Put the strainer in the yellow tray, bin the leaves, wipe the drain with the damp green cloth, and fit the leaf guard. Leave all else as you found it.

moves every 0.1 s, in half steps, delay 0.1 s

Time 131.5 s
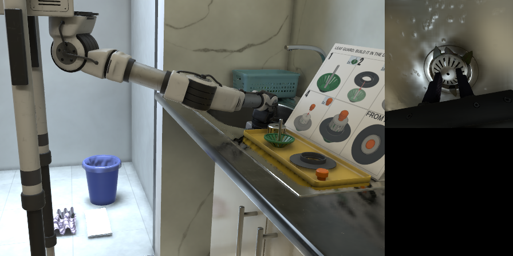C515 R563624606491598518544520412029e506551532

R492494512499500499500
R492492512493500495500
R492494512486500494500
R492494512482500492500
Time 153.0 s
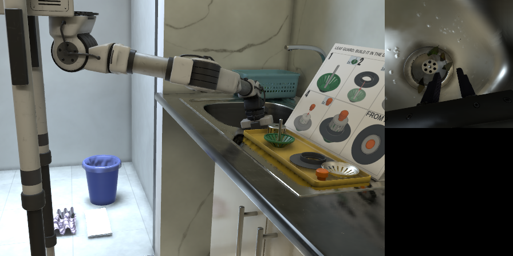C515 R571617602524597490592474471032e508538535

R504500499501466507500
R506500500501466507500
R506500500503468506500e500498492
R504500499504470504500
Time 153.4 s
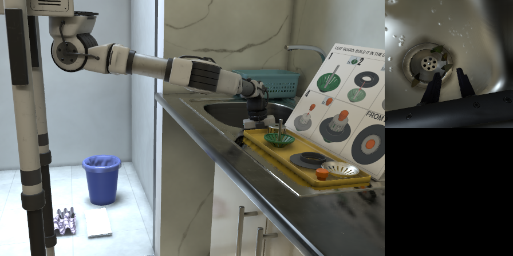C515 R572617602521598496597478494032e508539533

R504498499503474503500
R501500501501478504500
R501500501501486501500
hold
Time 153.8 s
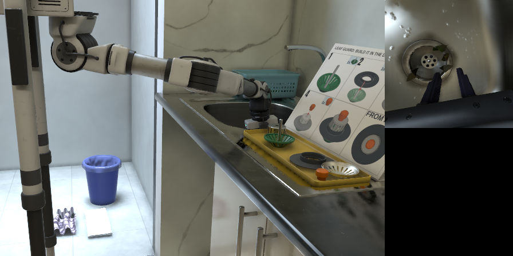C515 R572617602519598502598481511032e508539531

hold
hold
R503514500500498500500
R506528500499494501500
R506534500
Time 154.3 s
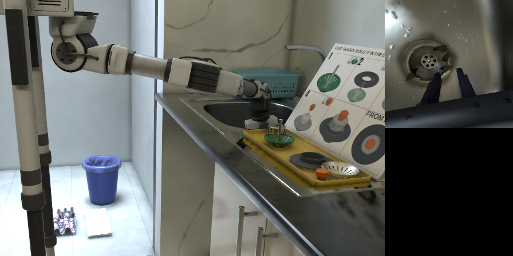C515 R572618602519598502597481512032e508540530

R504530502500496500500
R501528501
R500524500
R500518500e500504506
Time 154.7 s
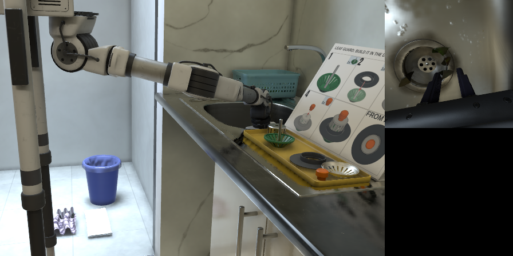C515 R573624602519598503597481516032e507544533

R500512500
R499506499
R494504500
R493502498
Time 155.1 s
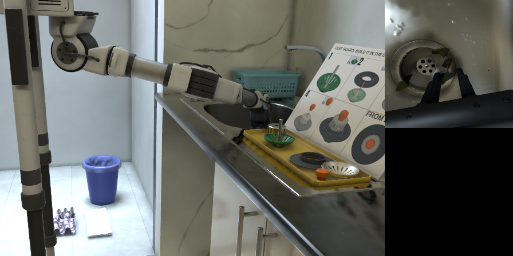C515 R573627602519598503597481516032e507544533

R490502498
hold
hold
hold
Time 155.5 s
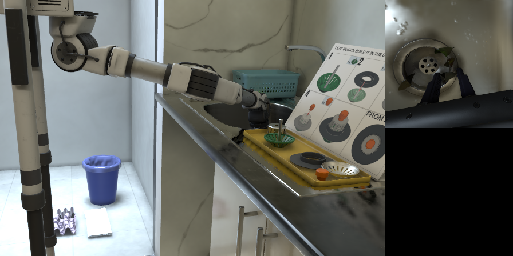C515 R572627602519598503597481515032e507544532

R500502500500500500496
hold
hold
hold
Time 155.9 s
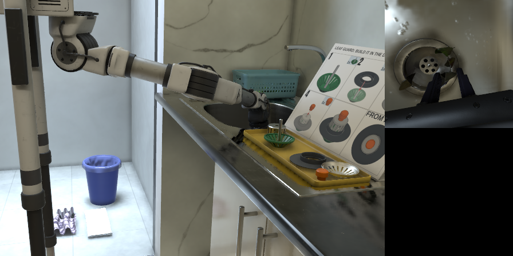C515 R572627602519598503597481515032e507544532

R500504500500500500496
hold
R497504500500500503496
hold
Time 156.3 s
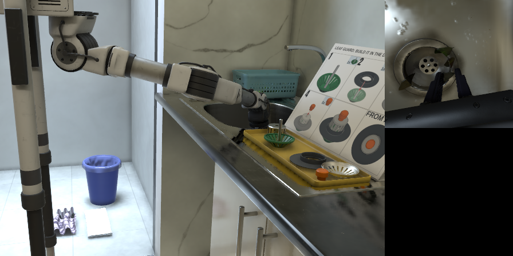C515 R572627602520598503597480515025e507544532

R497504500499500501496
hold
hold
hold
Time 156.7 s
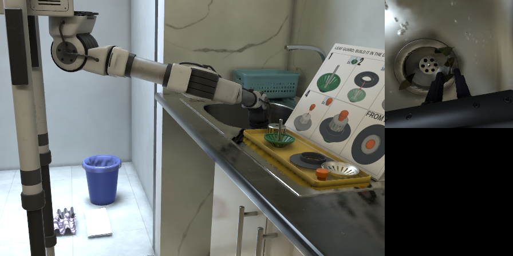C515 R572626602519598503597481515022e507544532

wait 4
R494484503
R490464504
R488448505
R483444505e505466485
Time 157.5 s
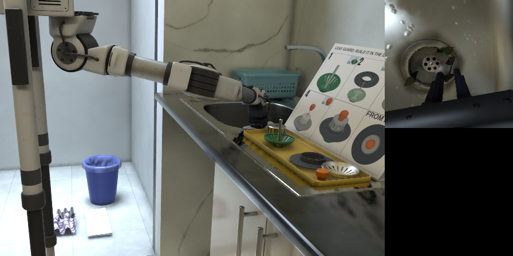C515 R571622603519598503597481516022e507543531

R474432507503498500500e504458475
R466420510504496499500e502454466
R455408513504494499500e501450469
R451404515503494500500
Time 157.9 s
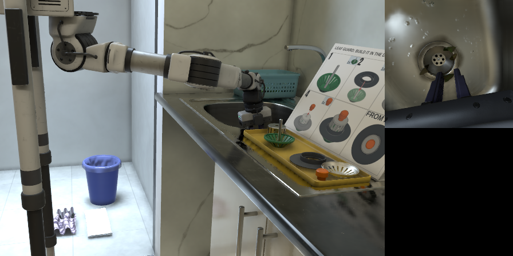C515 R565607604520598505596480517022e508535526

R450400516503494500500
R447402516504494499500
R441406516504492499500e495448480
R434410517503492500500e494450481
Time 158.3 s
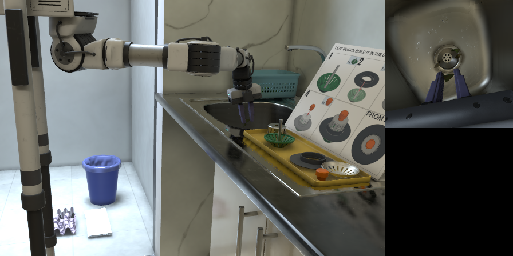C515 R554587607521597508595478521022e507525520

R424418518501492501500e494452487
R414430516503494503500e492460485
R406444515503494503500
R397456515501492501500
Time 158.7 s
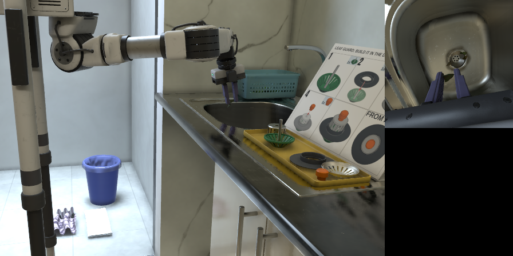C515 R537571611520597511594478525022e506515516

R392470518500492503500e497478500
R390480516500492503500e498478507
R386490514500494503500e501486513
R385498513498494504500e503490519
